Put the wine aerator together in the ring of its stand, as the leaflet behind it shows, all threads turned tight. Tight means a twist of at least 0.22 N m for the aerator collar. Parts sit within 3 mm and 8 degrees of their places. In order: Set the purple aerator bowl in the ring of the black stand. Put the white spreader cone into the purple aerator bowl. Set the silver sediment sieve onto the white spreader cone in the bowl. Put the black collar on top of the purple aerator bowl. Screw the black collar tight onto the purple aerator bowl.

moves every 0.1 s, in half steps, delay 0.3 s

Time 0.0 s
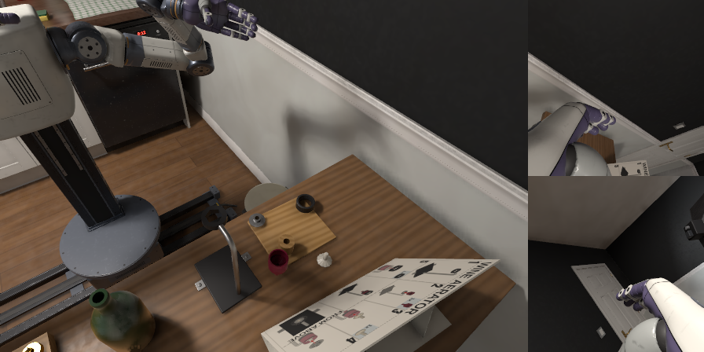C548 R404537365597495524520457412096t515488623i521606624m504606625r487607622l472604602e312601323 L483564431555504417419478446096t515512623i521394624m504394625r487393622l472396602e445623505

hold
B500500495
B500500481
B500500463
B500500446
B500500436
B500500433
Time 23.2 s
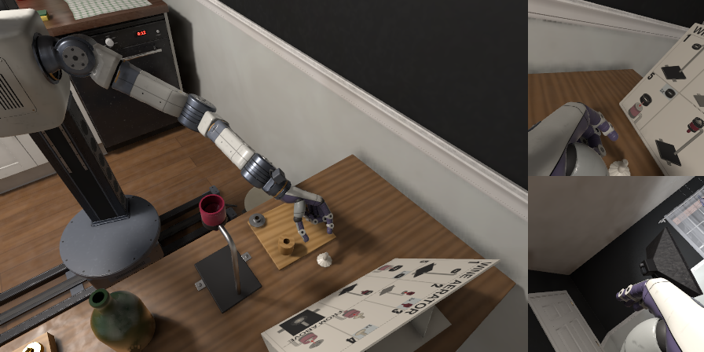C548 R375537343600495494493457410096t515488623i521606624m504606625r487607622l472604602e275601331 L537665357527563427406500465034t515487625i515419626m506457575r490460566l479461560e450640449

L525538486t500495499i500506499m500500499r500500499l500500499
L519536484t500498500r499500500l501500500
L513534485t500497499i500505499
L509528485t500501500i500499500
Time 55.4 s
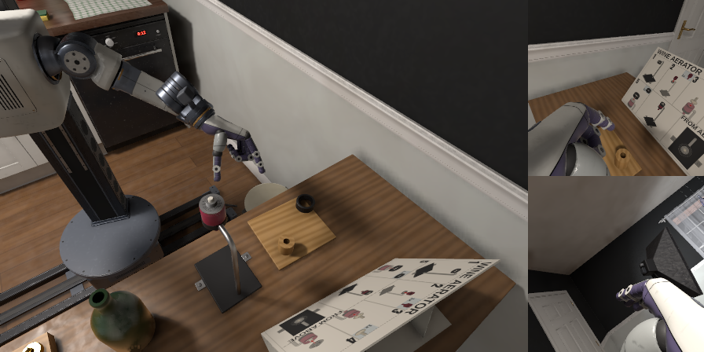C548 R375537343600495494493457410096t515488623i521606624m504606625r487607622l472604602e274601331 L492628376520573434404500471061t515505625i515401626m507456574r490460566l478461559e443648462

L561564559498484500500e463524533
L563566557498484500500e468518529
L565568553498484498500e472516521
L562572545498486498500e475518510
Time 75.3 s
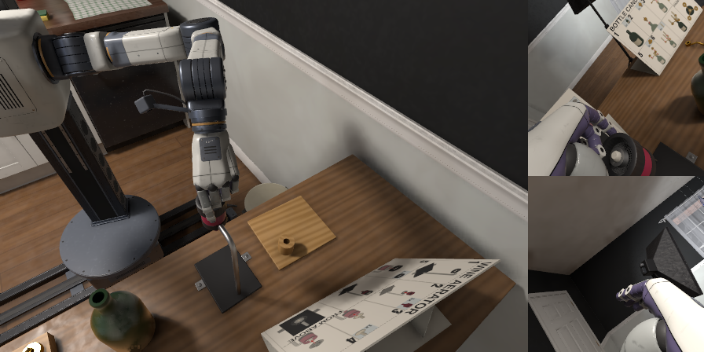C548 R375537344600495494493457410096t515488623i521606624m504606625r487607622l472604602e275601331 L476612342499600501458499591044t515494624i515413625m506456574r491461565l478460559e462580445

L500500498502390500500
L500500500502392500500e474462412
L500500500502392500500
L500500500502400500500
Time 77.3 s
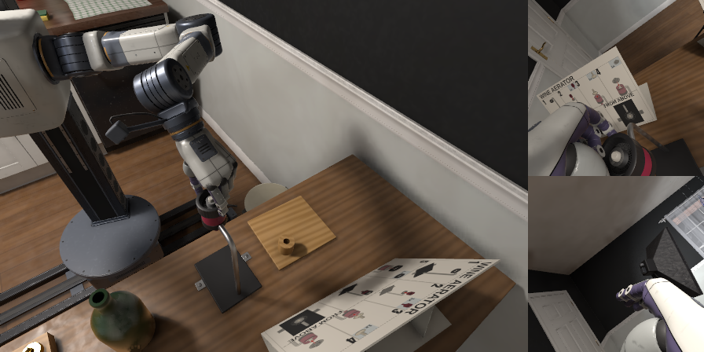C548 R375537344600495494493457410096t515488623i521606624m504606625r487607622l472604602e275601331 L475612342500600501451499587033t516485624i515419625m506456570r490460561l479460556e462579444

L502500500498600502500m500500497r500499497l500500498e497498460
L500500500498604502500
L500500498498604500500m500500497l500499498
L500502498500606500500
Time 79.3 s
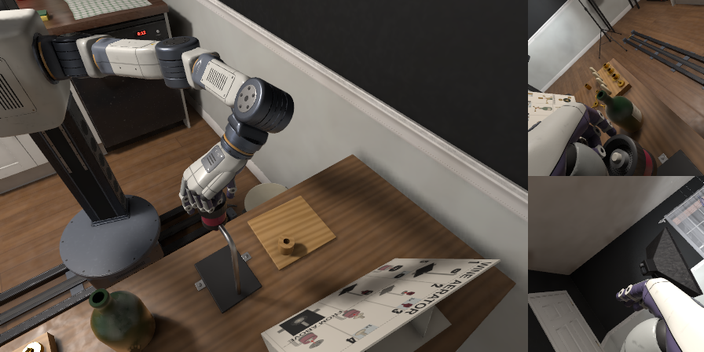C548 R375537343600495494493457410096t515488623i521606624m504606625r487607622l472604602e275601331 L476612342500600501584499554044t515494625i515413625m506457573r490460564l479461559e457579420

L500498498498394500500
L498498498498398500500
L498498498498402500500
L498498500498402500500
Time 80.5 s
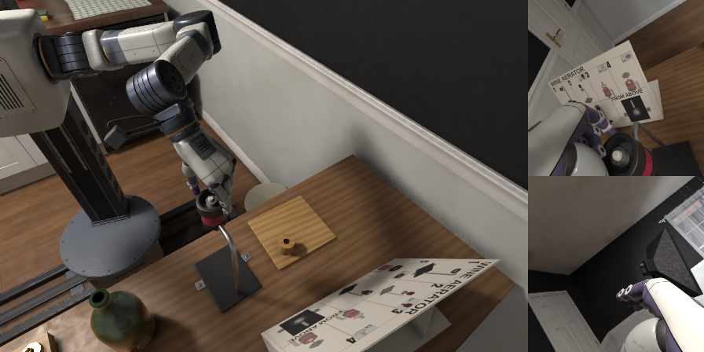C548 R375537343600495494493457410096t515488623i521606624m504606625r487607622l472604602e275601331 L476612342500600499410500544044t515494625i515413625m506457574r491460566l479461559e459573434

L496500500502422502500
L498500500502448502500t500491500i500510500
Lt500490500
L500500502502504500500t500500499i500501500
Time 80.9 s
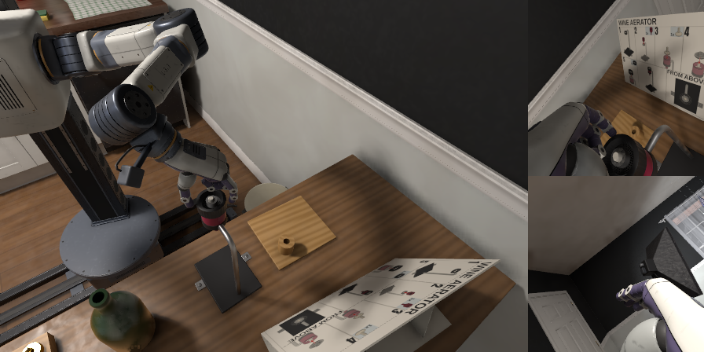C548 R375537343600495494492457410096t515488623i521606624m504606625r487607622l472604602e275601331 L476612342501600499404500473044t515494625i515413625m506457574r491460566l479461559e453569418

L500500500500530500500t500498500i501504500m500500499r500499499e510494525
L500500500500558500500t501490499i502512499m500500497r500500497l500500498
L500502502500586500500t501484499i502517498l500500497
L500502502500606500500m500500497r500500497
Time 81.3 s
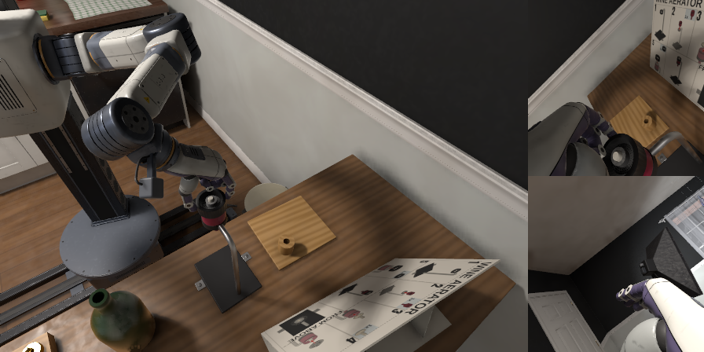C548 R375537343600495494493457410096t515488623i521606624m504606625r487607622l472604602e275601331 L476612342500600500407500462037t515489624i514417626m506457574r491460566l479461559e453568417

L500500500500614500500t500481497i502521497m500500497r500500497l501499497e530530596
L500500500500616500500m500500497
L498500500500616500500m500500497r499500497l501499498
L498500500498612500500m500500497r499500497l500500498
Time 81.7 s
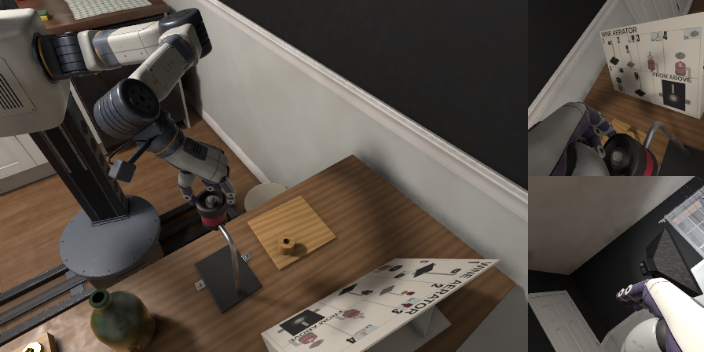C548 R375537344600495494493457410096t515488623i521606624m504606625r487607622l472604602e275601331 L476612342500600500403500524033t516486625i515420625m506457571r491460562l479461556e459573434

L500500500498604502500e505522540
L500500500498598502500m500500497r500499498l500500498
L500500500498582500500
L500500500498562500500
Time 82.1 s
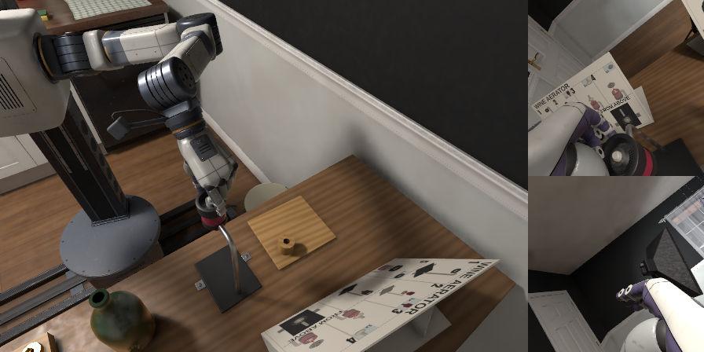C548 R375537343600495494493457410096t515488623i521606624m504606625r487607622l472604602e275601331 L476612342501600501451500587033t515486624i515419626m506456567r490460559l479460553e462579445

L500500500498534500500t501482497m500499498r500499499l500499499
hold
hold
Lm500499499r500499499l500499499
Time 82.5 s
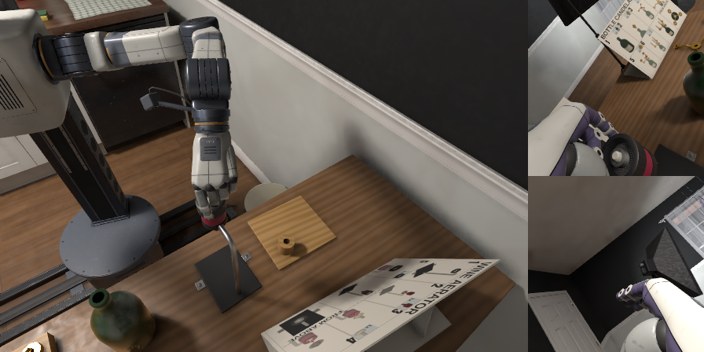C548 R375537343600495494493457410096t515488623i521606624m504606625r487607622l472604602e275601331 L476612342501600500501500600033t515486624i515420626m506456564r490459558l479460552e462581445

hold
hold
L498500500502500500500
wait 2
L498500502500502500500
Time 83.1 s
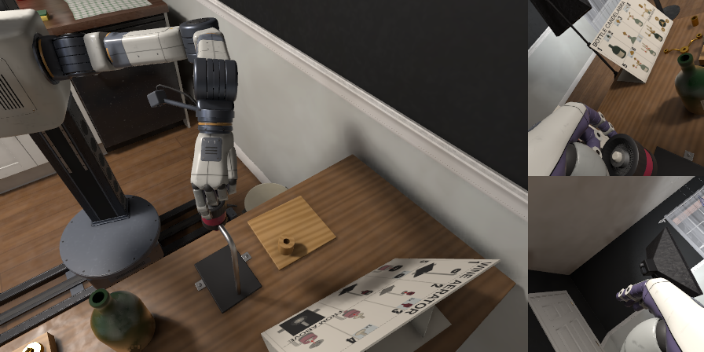C548 R375537343600495494493457410096t515488623i521606624m504606625r487607622l472604602e275601331 L476612342501600500503500600034t515486624i515420626m506455562r490458556l478458551e462581444

L500500502500514500500t502479497i502522496r499499500
L500500500500528500500t502478496i502523495
L500502500500536500500
L500502500500536500500i502523496
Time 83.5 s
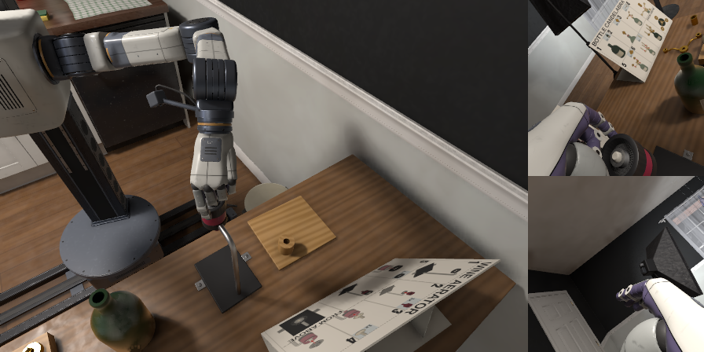C548 R375537343600495494493457410096t515488623i521606624m504606625r487607622l472604602e275601331 L476612342501600500505500600034t515486624i515420626m506455562r490458556l478458551e462581444

L498500500500538502500
L498500500500538502500e496494474
L500500500500536500500t501479496i503522496
L500500500500536500500
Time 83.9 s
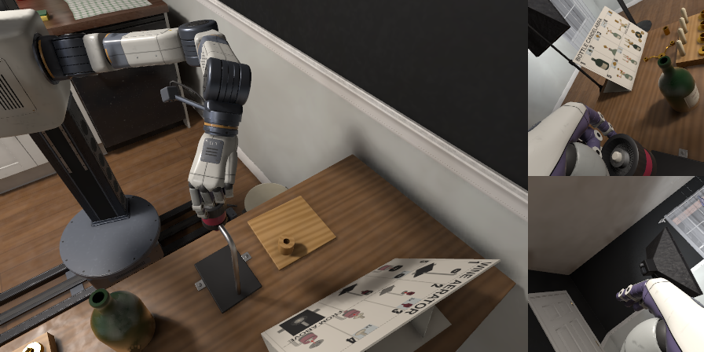C548 R375537343600495494493457410096t515488623i521606624m504606625r487607622l472604602e275601331 L476612342501600500529500596034t515486624i514420625m506455562r490457556l478458551e462581440

L498502500500536500500t501480497i503521497
L500502500500536500500
L500500500500536500500
L498502500500536500500
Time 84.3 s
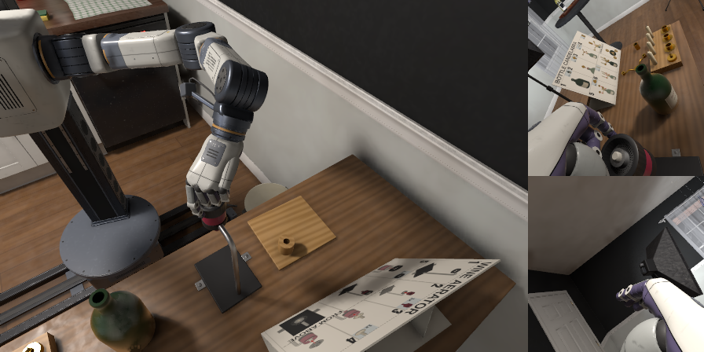C548 R375537343600495494493457410096t515488623i521606624m504606625r487607622l472604602e275601331 L476612342500600500553500585034t515486624i515420625m506455562r490457556l478458551e461580433

L498502500500536500500
L500502500500536500500
L500502500500538500500
L498502500500536500500e482490449
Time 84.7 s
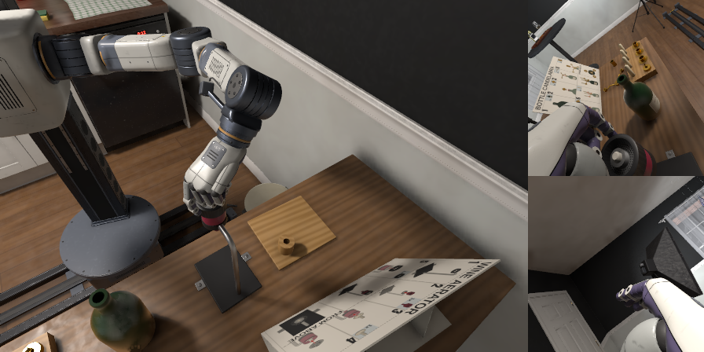C548 R375537343600495494492457410096t515488623i521606624m504606625r487607622l472604602e275601331 L476612342500600499575501566034t515487624i515421626m506455562r490457556l478458551e459580425

L498502500500522500500
Lt499480497i503519497
hold
Lt497481497i503518497
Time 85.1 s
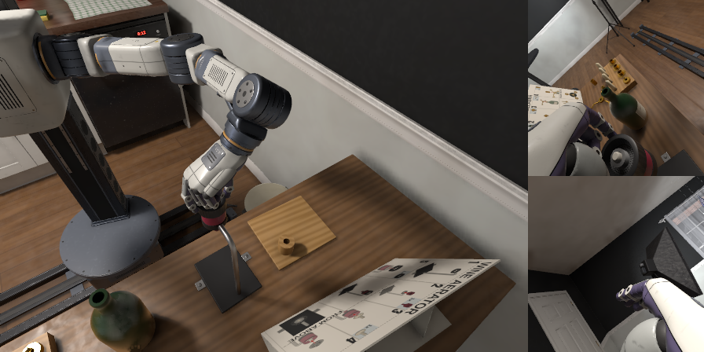C548 R375537343600495494492457410096t515488623i521606624m504606625r487607622l472604602e275601331 L476612342500600499588501547034t517487624i514421625m506455562r490457556l478458551e456578417

L498502502502502500500
L498502502502506500500
L498502502500512500500t497481497
L498502500500514500500
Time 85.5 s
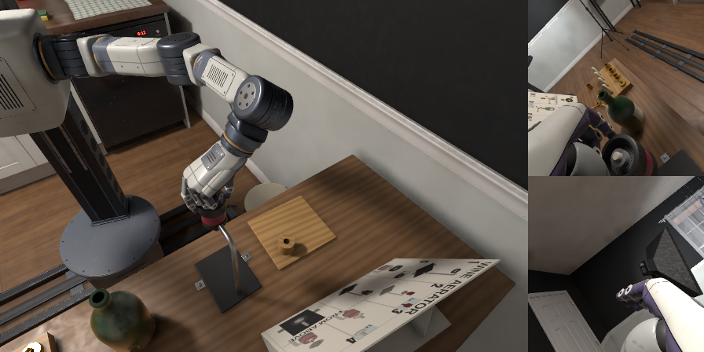C548 R375537343600495494493457410096t515488623i521606624m504606625r487607622l472604602e275601331 L476612342500600499588501547034t517487624i514421625m506455562r490457556l478458551e455578416

L500502502500516500500
L500502502502516502500
L498502502502516502500
L498502500500512500500t495480497i503520497
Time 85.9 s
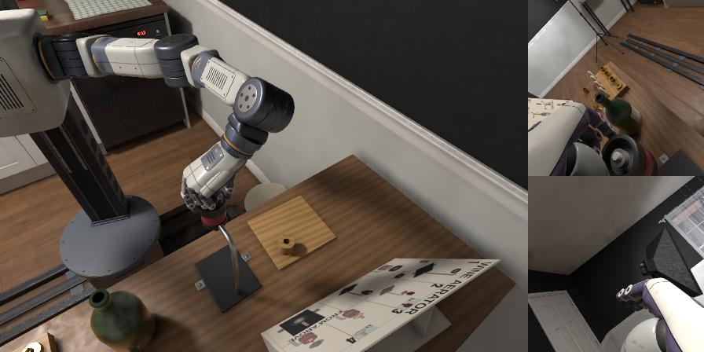C548 R375537343600495494493457410096t515488623i521606624m504606625r487607622l472604602e275601331 L476612342500600499591500540034t517487624i514421625m506455562r490457556l478458551e454578412

L500500500500498500500
hold
hold
hold
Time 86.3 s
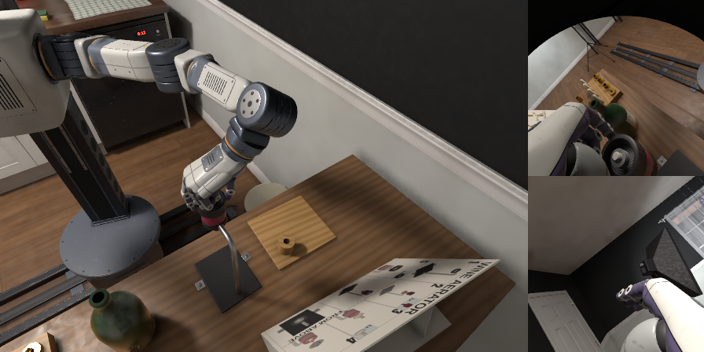C548 R375537343600495494493457410096t515488623i521606624m504606625r487607622l472604602e275601331 L476612342500600499595501533034t518487624i513421625m506455562r490457556l478458551e452578409

Lt494480497i505520497
Lt495483497i504517497
Lt497493499i501507499
L498498502t500501500i499499500
L498482502t500503500i499497500
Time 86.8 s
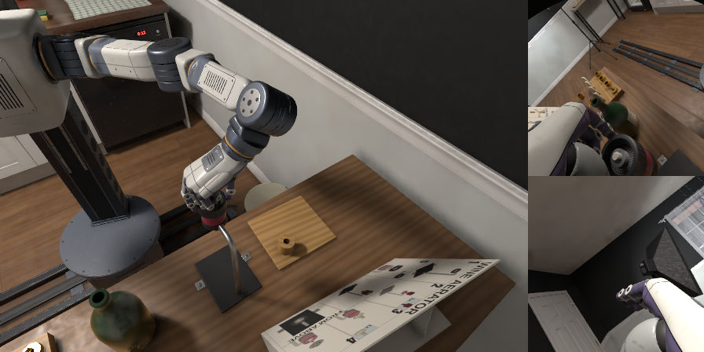C548 R375537343600495494493457410096t515488623i521606624m504606625r487607622l472604602e275601331 L476612342500600499593501536034t517487624i514421625m506455562r490457556l478458551e452578409

L500462502t500504500i500496500
L497442506498496502500t499512500i500487500m500501504r500501502l500501503
L491432513499486506500t498510500i501489500m500502507r500502506
L490444521499474510500t498506500i501493500m500501508r500501505l501502506
L486464527497468512500i501500500m500500507l501501503
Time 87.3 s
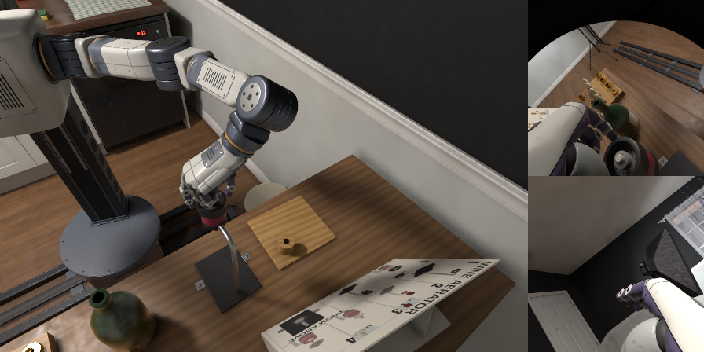C548 R375537343600495494493457410096t515488623i521606624m504606625r487607622l472604602e275601331 L475605342499600499593502536043t517493624i513414626m506455563r490458557l478458551e451575408

L485480531497466512500m500500505r500500502l501502503e539510599
L483482532497464512500r500500502l501501503e532512598
L480482530495464514500r500500502e526516590
L480482530495464514500r500500502l500500502
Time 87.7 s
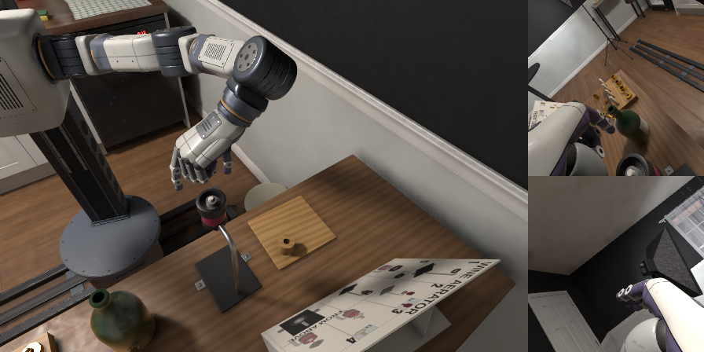C548 R375537343600495494493457410096t515488623i521606624m504606625r487607622l472604602e275601331 L473597347493600497585508552052t515499624i514407626m506456572r490459562l478460556e457575424

L482484530495464514500r500500502
L480484530495464514500l500500501
L481484532497464514500r500501501
L481484532497466514500
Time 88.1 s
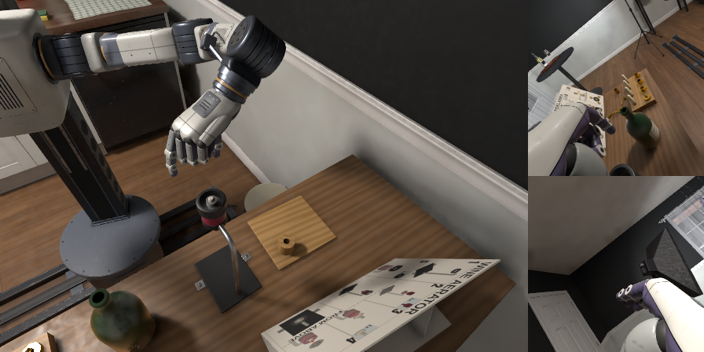C548 R375537343600495494493457410096t515488623i521606624m504606625r487607622l472604602e275601331 L469593353485599492568516572052t515499624i514408626m506457574r490459564l479461559e462579441

L482484528495466512500
L484484527495468512500
L488488523499474510500
L491490517499482508500
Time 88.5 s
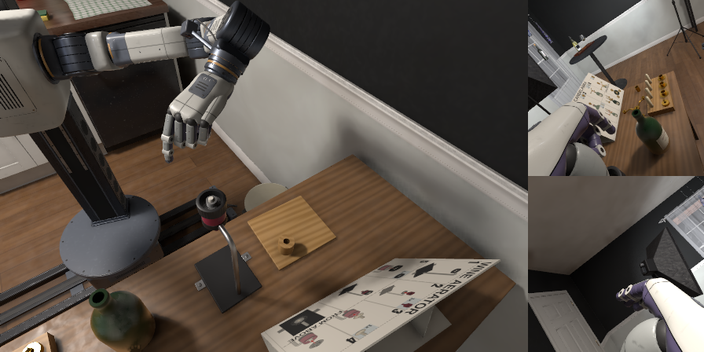C548 R375537343600495494493457410096t515488623i521606624m504606625r487607622l472604602e275601331 L464590359479596484545524586052t515499624i514408626m506457574r490460566l479461560e462584456

L495494506498490504500
L498500502
hold
hold
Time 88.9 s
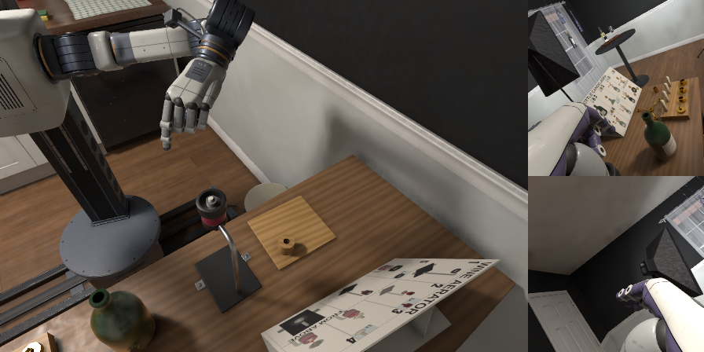C548 R375537344600495494493457410096t515488623i521606624m504606625r487607622l472604602e275601331 L462587363476595479529528592052t515499624i514408626m506457574r490460566l479461560e462587463

L500500500
hold
hold
hold
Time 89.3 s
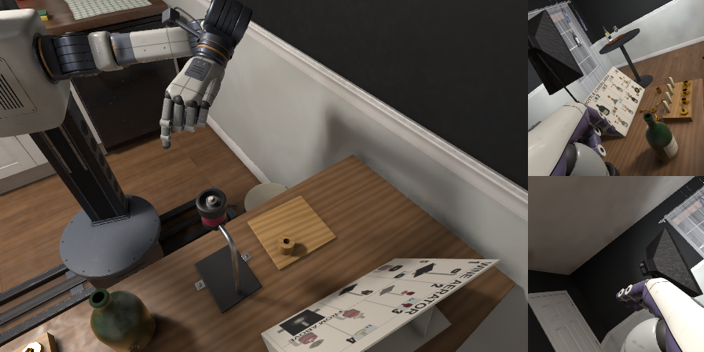C548 R375537343600495494493457410096t515488623i521606624m504606625r487607622l472604602e275601331 L462587363476595478528528592052t515499624i514408626m506457574r490460566l479461560e462588463

hold
hold
hold
hold
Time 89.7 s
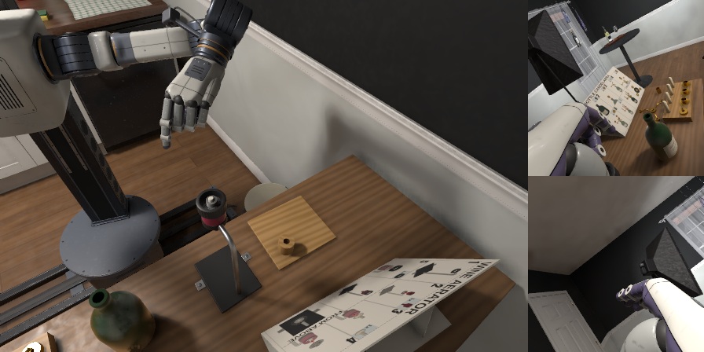C548 R375537343600495494493457410096t515488623i521606624m504606625r487607622l472604602e275601331 L462587363476595478528528592052t515499624i514408626m506457574r490460566l479461560e462588463

hold
hold
hold
hold
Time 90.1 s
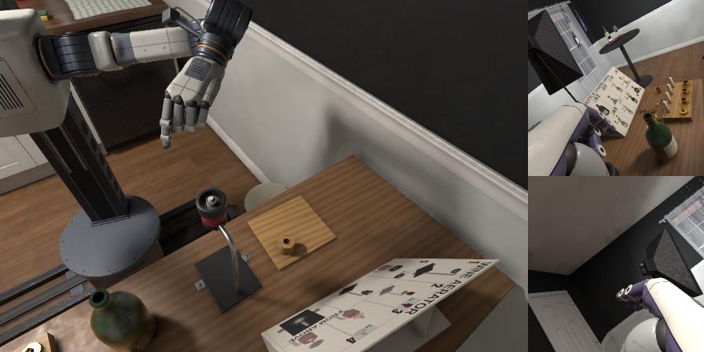C548 R375537343600495494493457410096t515488623i521606624m504606625r487607622l472604602e275601331 L462587363476595478528528592052t515499624i514408626m506457574r490460566l479461560e462588463

done
